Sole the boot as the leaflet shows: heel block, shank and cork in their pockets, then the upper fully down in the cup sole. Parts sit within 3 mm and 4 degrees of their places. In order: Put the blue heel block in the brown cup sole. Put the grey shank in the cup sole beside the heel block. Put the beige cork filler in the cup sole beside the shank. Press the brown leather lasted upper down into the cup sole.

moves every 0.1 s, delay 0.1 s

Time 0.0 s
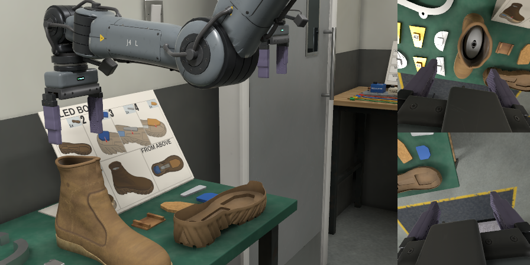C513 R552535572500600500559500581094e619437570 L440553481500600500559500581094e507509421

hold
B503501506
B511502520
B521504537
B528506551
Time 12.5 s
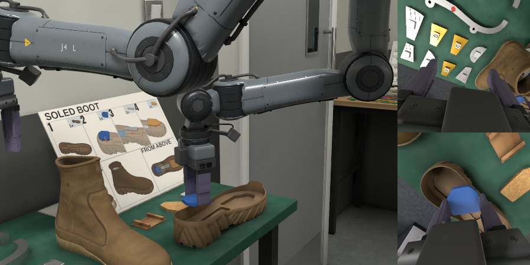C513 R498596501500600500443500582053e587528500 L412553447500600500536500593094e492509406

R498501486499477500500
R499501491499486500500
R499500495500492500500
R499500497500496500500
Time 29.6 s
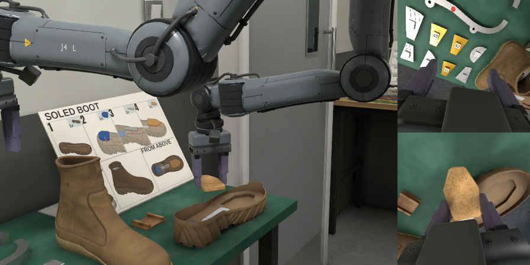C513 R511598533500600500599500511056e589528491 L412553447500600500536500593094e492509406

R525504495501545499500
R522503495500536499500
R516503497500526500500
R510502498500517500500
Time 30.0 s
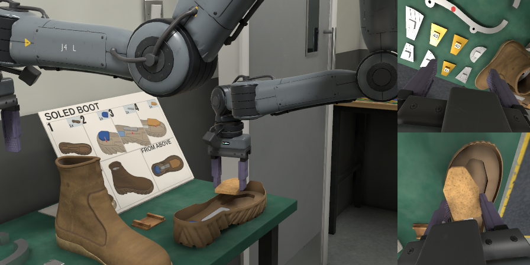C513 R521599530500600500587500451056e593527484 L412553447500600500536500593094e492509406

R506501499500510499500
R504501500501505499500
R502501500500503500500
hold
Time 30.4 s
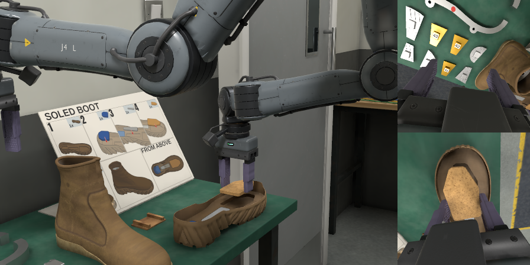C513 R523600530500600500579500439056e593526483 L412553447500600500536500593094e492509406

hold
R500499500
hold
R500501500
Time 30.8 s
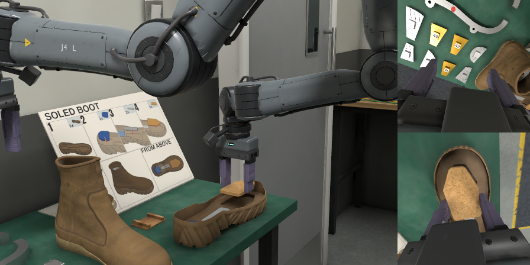C513 R523600530500600500579500438056e593526483 L412553447500600500536500593094e492509406

R500506499
R499511499
R499512499
R500511500
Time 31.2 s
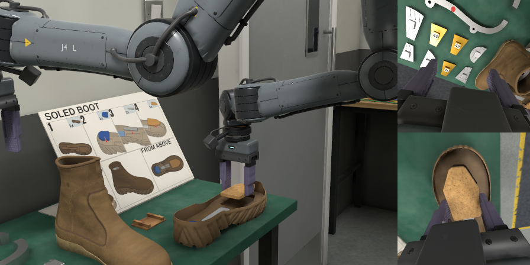C513 R523603530500600500579500439056e591526481 L412553447500600500536500593094e492509406

R500508500
R500505500
R500503500
R500503500
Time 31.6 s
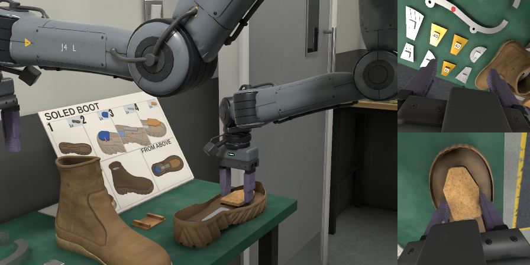C513 R523606530500600500579500439056e589526479 L412553447500600500536500593094e492509406

R500503500
R500502500
R500502500e503500501
R500502500501500500510e505500502
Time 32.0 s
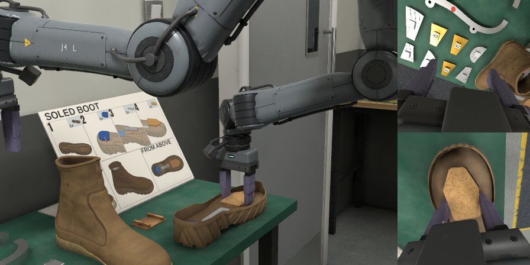C513 R523607530500600500579500438056e589526479 L412553447500600500536500593094e492509406

R501501500500500500507e503500501
hold
hold
hold
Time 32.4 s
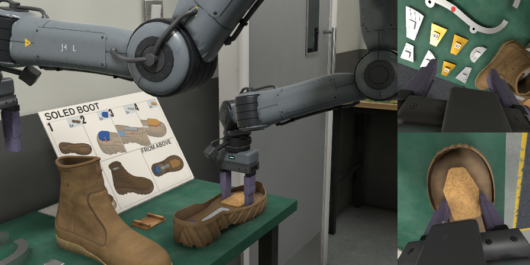C513 R523608530500600500579500438061e590526479 L412553447500600500536500593094e492509406

hold
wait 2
R500490500
R499478502500500500531
R495466511
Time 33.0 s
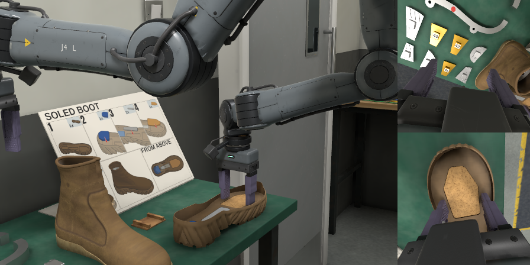C513 R523604529500600500579500438063e592526482 L412553447500600500536500593094e492509406

R489459520
R482463534
R479469540
R488463520500500500500
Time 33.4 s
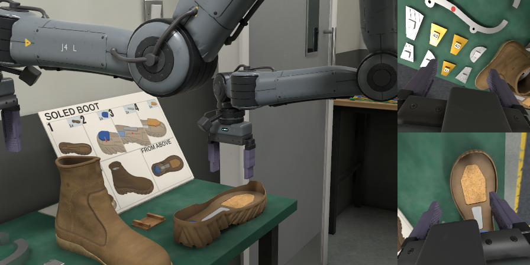C513 R518589541500600500579500438094e590528498 L412553447500600500536500593094e492509406

R503454493
R516455473
R519460467
R515471472
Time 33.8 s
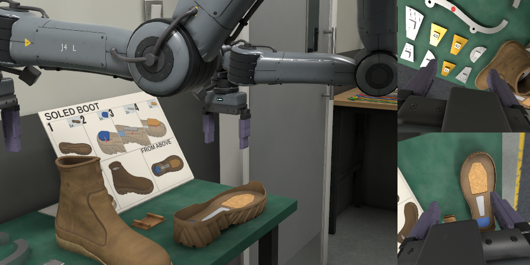C513 R520570537500600501579501438094e603524512 L412553447500600500536500593094e492509406

R510482480
R505492489
hold
hold
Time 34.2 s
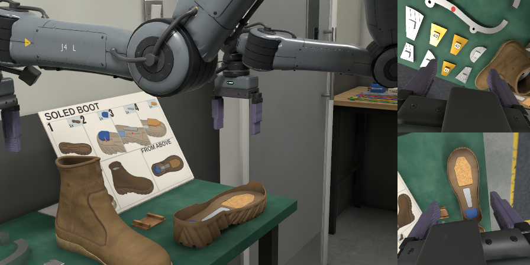C513 R523563529500600501579500438094e607523516 L412553447500600500536500593094e492509406

R500500500
R499500499
R493500495502495500500
R486501489505490501500
R474501480508482502500
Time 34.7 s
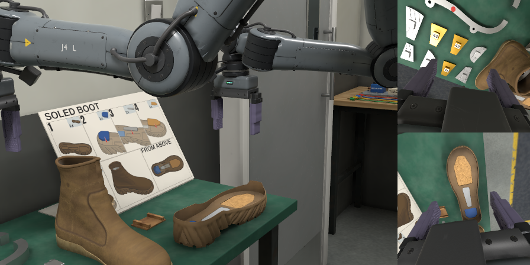C513 R521563528500600503582502443094e605523518 L412553447500600500536500593094e492509406

R464502472510475502500
R458503468512472502500
R457505466513471502500
R456506465513470502500
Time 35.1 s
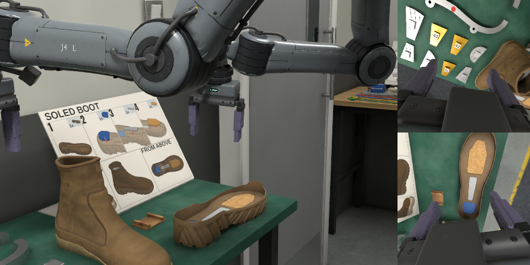C513 R505564516494598519597510478094e591522529 L412553447500600500536500593094e492509406

R455506465513470503500
R454507464512470503500
R454508464512470502500
R455508463512470502500
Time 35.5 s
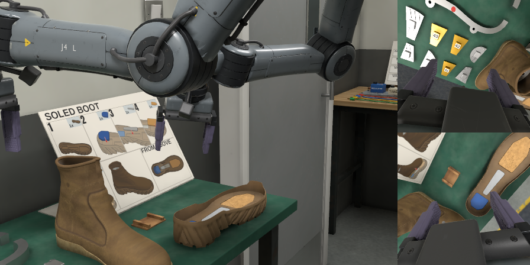C513 R486567501479592532596513525094e570519532 L412553447500600500536500593094e492509406

R455509463512470502500
R456510463512470502500
R458510465512472502500
R466508471509477502500
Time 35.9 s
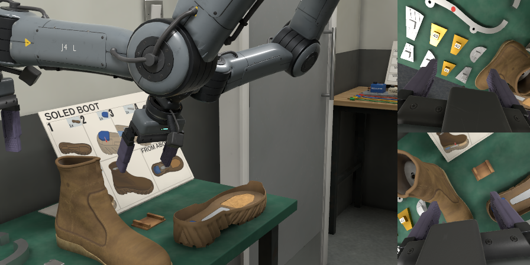C513 R466572485461585537575506566094e550514527 L412553447500600500536500593094e492509406

R475506479506483502500
R485504486504489501500
R491502491502494500500
R495501496
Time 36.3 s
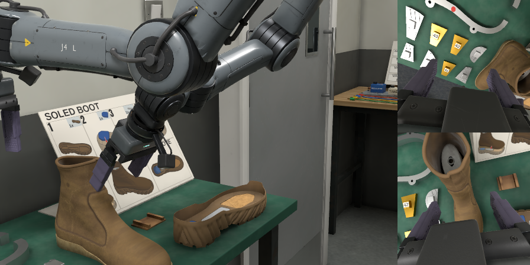C513 R457574477452580535559500581094e543512523 L412553447500600500536500593094e492509406

R498500499500499500500
R500500500
hold
R499501500
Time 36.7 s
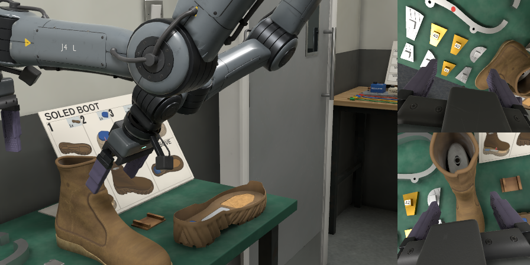C513 R456574477452580534557499582094e543512523 L412553447500600500536500593094e492509406

R495508503
R491516506
R486523509
R483527511
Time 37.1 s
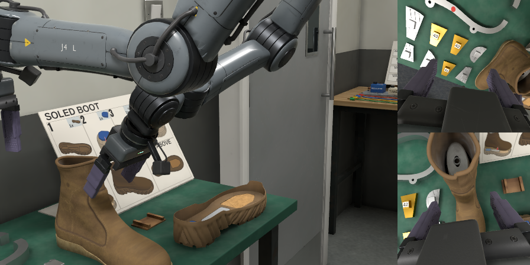C513 R453579479452580534557499582094e542512520 L412553447500600500536500593094e492509406

R484526511
R487521509
R492514506
R495508503
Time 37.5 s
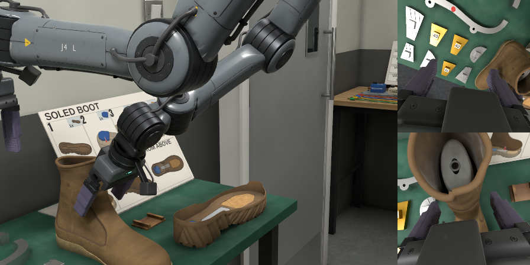C513 R446590483452580535557499582094e539512516 L412553447500600500536500593094e492509406

R498504502
hold
R500500500
R500500500500500500460
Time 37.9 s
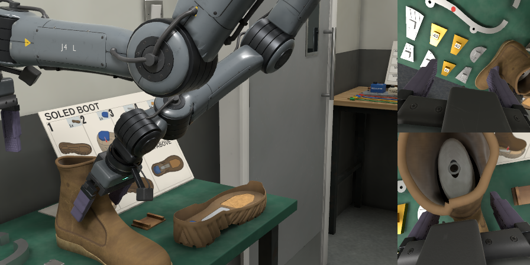C513 R446591484452580534557499582094e539512515 L412553447500600500536500593094e492509406

R500500500500500500460
R500500500500500500460
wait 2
R500500500500500500460
R500500500500500500460
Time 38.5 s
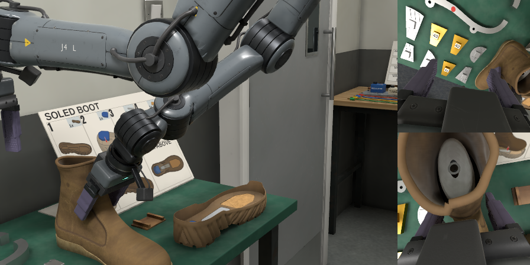C513 R446591484452580534557499582067e539512515 L412553447500600500536500593094e492509406

R500500499500500500490
R500500499500500500490
R500500499500500500490
R500500499500500500490
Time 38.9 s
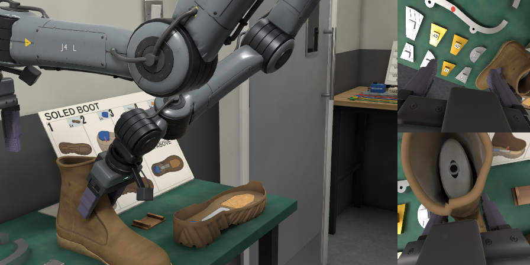C513 R446591484452580534557499582059e539512515 L412553447500600500536500593094e492509406

R500500499500500500490
R500500499500500500490
hold
R500500499500500500490
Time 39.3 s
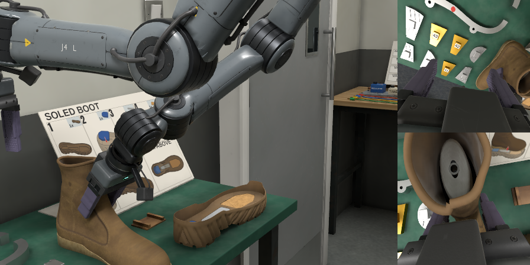C513 R446591484451580534557500582057e539512515 L412553447500600500536500593094e492509406

R500500499500500500490
R500500499500500500490
hold
hold
R500493499
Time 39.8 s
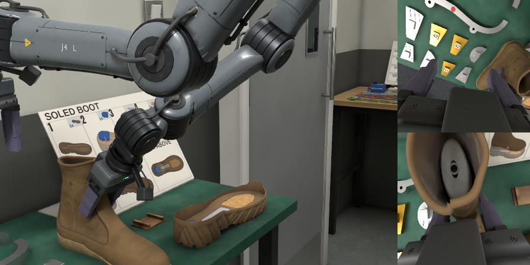C513 R446591484451580534557500582054e539512515 L412553447500600500536500593094e492509406

R500484499e499497510
R499469500e501495516
R500458503500499501500
R509455505500493501500
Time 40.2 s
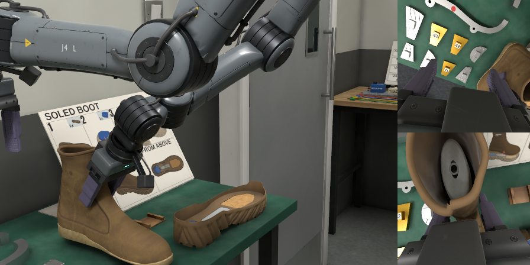C513 R447581484452581534556499583054e540512521 L412553447500600500536500593094e492509406

R518460509500487500500
R527472513500479499500
R533482515501472499500e543497545
R539489518501469499500e545491546
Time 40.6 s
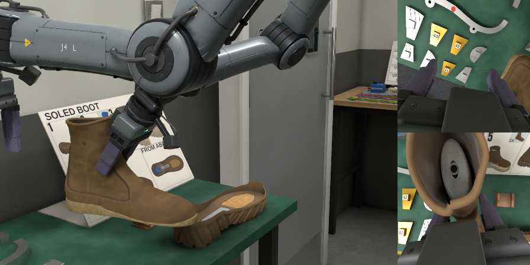C513 R458569488445582517528499596054e556512538 L412553446500600500536500593094e492509406

R541492520501470499500e545486544
R543495520501473499500e541480541
R543496519500475499500
R540498518500473499500
